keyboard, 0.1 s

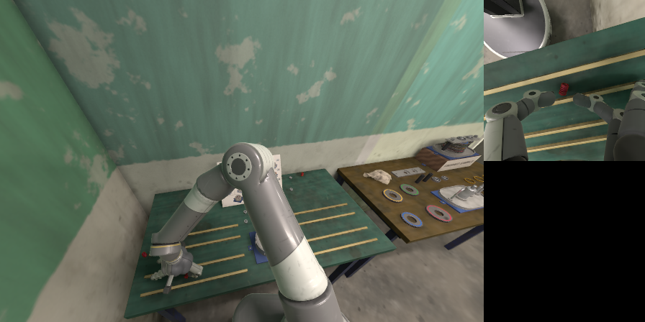R -244 822 255, 1 100 0, -99 1 11, 29, tips 0 -27 158, 30 123 158, 0 25 160, -30 125 157. Base. Camera 864, 0 63 78, 100 0 0

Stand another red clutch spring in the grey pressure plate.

> f9
